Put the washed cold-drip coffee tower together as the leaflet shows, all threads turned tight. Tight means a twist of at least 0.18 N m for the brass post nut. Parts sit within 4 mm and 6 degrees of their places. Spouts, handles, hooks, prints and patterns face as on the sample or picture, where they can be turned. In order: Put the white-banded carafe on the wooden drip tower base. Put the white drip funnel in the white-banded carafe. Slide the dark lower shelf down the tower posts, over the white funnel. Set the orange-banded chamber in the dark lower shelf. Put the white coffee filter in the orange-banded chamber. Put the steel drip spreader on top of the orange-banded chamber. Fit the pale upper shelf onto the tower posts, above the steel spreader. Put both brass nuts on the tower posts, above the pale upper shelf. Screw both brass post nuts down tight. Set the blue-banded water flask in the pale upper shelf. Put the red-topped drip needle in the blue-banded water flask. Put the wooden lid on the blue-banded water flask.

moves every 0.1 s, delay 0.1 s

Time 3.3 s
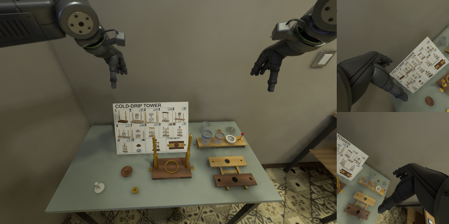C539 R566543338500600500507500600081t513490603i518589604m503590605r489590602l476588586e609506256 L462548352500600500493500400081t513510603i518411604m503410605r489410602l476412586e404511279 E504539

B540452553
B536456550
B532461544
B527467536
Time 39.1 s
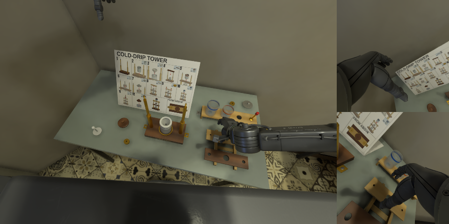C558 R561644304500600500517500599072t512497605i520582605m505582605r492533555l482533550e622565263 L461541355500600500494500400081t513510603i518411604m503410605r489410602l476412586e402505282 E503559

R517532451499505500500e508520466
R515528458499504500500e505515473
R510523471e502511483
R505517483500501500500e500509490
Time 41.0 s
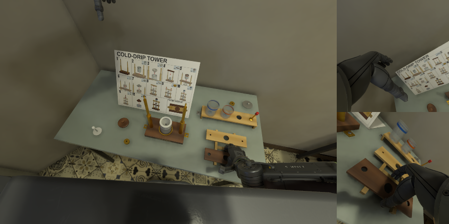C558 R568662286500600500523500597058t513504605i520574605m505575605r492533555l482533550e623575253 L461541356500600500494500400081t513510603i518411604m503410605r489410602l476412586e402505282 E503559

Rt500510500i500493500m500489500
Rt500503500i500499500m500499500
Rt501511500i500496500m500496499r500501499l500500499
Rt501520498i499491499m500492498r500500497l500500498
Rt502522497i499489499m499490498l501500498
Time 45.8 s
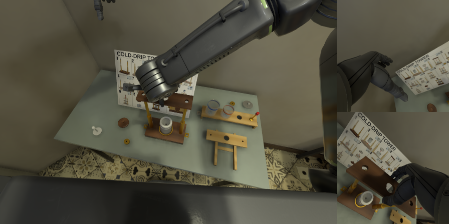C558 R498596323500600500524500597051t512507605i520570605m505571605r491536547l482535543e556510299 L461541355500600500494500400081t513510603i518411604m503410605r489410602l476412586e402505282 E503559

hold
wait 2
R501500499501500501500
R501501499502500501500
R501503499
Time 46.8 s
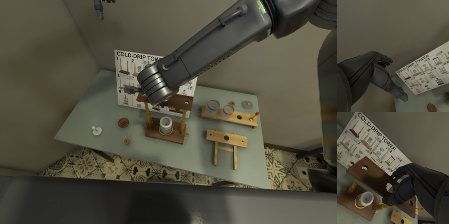C558 R498598323500600501523499597051t512507605i520570605m505571605r491536547l482535543e555512300 L461541355500600500494500400081t513510603i518411604m503410605r489410602l476412586e402505282 E503559

R501506499
R501506499
R501506499
R501506499
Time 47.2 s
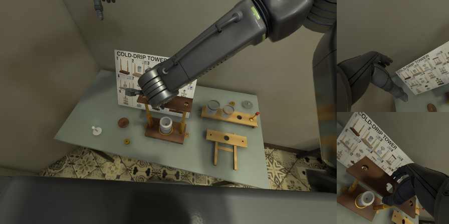C558 R498601323499600501523499597051t512507605i520570605m505571605r491536547l482535543e554513301 L461541355500600500494500400081t513510603i518411604m503410605r489410602l476412586e402505282 E503559

R501506498
R501506498
R501506499
R501506499
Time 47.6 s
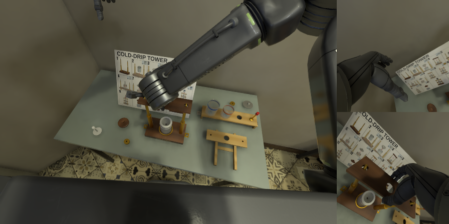C558 R498603323500600501524499597051t512507605i520570605m505571605r491536547l482535543e554515302 L461541355500600500494500400081t513510603i518411604m503410605r489410602l476412586e402505282 E503559

R501505499
hold
hold
hold
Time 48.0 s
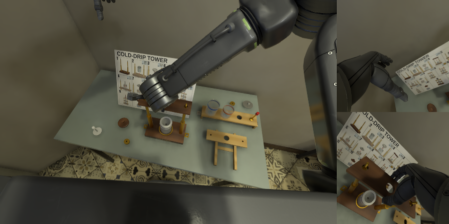C558 R498605323499600501524499597051t512507605i520570605m505571605r491536547l482535543e553516302 L461541355500600500494500400081t513510603i518411604m503410605r489410602l476412586e402505282 E503559

R501508499e495504502
R501517499e492509504
R501529499
R501537499e492533512
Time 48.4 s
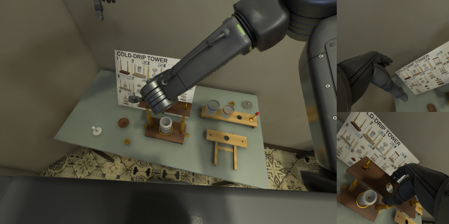C558 R498610323499600501524499597051t512507605i520570605m505571605r491536547l482535543e551518303 L461541355500600500494500400081t513510603i518411604m503410605r489410602l476412586e402505282 E503559

R501543498e497543515
R501544499e500548514
R501541498e500545511
R501536498e501540508
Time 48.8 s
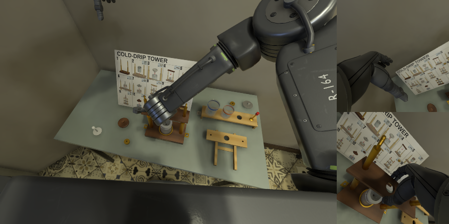C558 R498625323500600501524499597051t512507605i520570605m505571605r491536547l482535543e550533308 L461541355500600500494500400081t513510603i518411604m503410605r489410602l476412586e402505282 E503559

R501528498e501530505
R501520499
hold
hold
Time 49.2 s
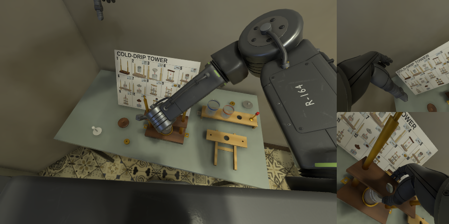C558 R498633323500600501524499597051t512507605i520570605m505571605r491536547l482535543e550542309 L461541355500600500494500400081t513510603i518411604m503410605r489410602l476412586e402505282 E503559

hold
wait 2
R501500499 Li501500500r500507501l500501501
Lm501500500r500532497l501517506
Li502500500m502500500r501553476l505544499
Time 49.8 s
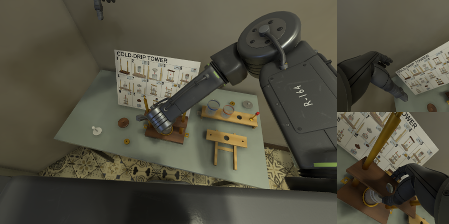C558 R498633323499600501524499597051t512507605i520570605m505571605r491536547l482535543e550542309 L461541355500600500494500400081t513510603i518411604m503410605r489420603l476416588e402505282 E503559

Lr502548460l506553476
Lr502525458l504537460
Lr501505474
Lr500500492l500500485
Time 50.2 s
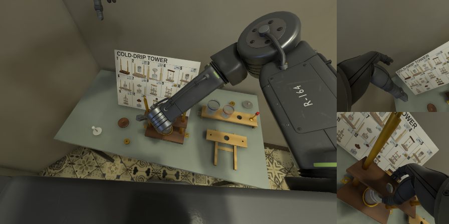C558 R498633323499600501524499597051t512507605i520570605m505571605r491536547l482535543e550542309 L461541355500600500494500400081t513511603i520411604m505410605r492466559l482468555e402505282 E503559

Lr500500496l501499495
Rt501511499i499494500m500494499 L499504497500501500500t500495501i500508501m500506500r500500498
R501500499500501500500t499500500i500499500m500499500 L494513494500502500500t500489501i500514501m500511500
Rt500499500i500501500m500501500 L487526490500504500500t500489501i500514501m500512500l500500499
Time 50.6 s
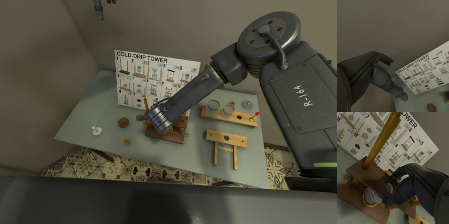C558 R498633323499600501524499597052t512506604i520571605m505571605r491536547l482535543e550542309 L460543355500600500493500400076t513506604i520419605m505416605r492466556l482467551e401506281 E503559

Rt500499500i500502500m500502500 L480539486500507500500t500487500i500511500m500512500
Rt500499500i500503500m500503500 L475549483500509500500t500488500i500511500m500512500e468530486
Rt500498500i500503500m500503500 L472555481500511500500t500488500i500511500m500512500e465540484
R501496499t500492500i500508500m500508500r500499503l500499503 L471557480500513500500t500488500i500510500m500512500e465547482
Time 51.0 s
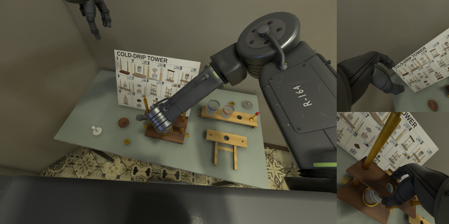C558 R498633323499600501524499597057t512504605i520574605m505574605r491536547l482535543e550542309 L452558350500600500484500401047t513491605i520433606m505431605r492466555l482467550e390516277 E503558

R501490499t500489500i500510500m500511500 L471558479500515500500t500496500i500505500m500505500
R502480501500499500500i500509500r500499506l500499505 L471557479500516500500t500497500i500503500m500505500
R503468504500498500500i500505500r500499504 L471557479500517500500t500497500
R508458511500497500500r500500503e520469495 L470557479500517500500i500503499m500503499
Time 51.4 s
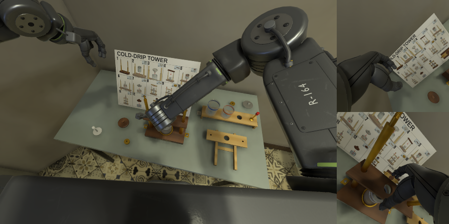C558 R499628324500600501524499597079t512493604i520584605m505584605r491534552l481534547e553538309 L441579343500600500465500406034t513485605i520439606m505438605r492466555l482467550e379533268 E503559

R514453519500495500500r500500502l500500501e527462491 L470557479500517500500t501485497i499508498m500507498r500500498l500500498e482543470
R524454527500494500500l501500501 L470556479500517500500t500498500i500501500m500501500r500500501l500500499
R533459532500493500500r500500502 L470557479500518501500t500501500i500497501m500499501r500500501l501500500
R544468532500492500500 L470556479500518501500i501495501r500500501l500500501
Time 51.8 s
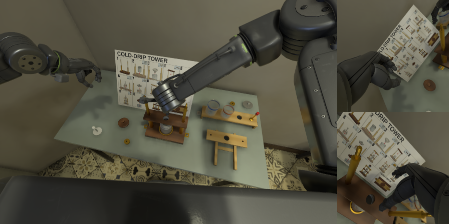C558 R507611334500600501516499599079t512493604i520585605m505585605r491534555l482534549e565526305 L429602336500600500444500417027t513480604i520440605m505440605r492466556l482467550e374547257 E503559

R553479529500492500500l500500501 L470557480500518500500
R559491523500491500500r500499501e564504480 L470557480500517500500m500499500
R562501517500491500500e570520477 L470558480500516500500
R564509511500491500500l500499501e570531473 L471558480500515501500
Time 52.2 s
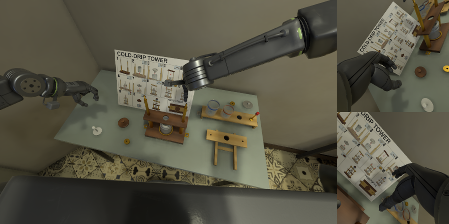C558 R524607341499600501506500600079t512493604i520585605m505585605r492534556l482534550e586525298 L420619330501600500430501428030t513482604i520439605m505439605r492466556l482467550e373552251 E503559

R564515507500491500500e567539468 L472559481500514501500
R563519504500491499500e560537464 L475558483501513501500
R563522503500491499500e552535462 L478558485501511501500e505508520
R561525501500491499500e542530462 L483552489501509501500e506512520
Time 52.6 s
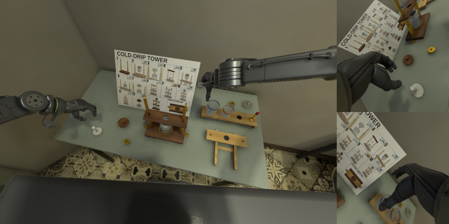C558 R548614344500600500494500600079t512493604i520585605m505585605r492533556l482533550e608537286 L409642324500600500419500441030t513482604i520439605m505439605r492466556l482467550e373553255 E503559

R560529499500491500500e537528461 L490541493
R558532498500492500500e530527464 L496527496500503500500
R556536497500492500500e524526468
R551539497501493500500e516525474 L501505498
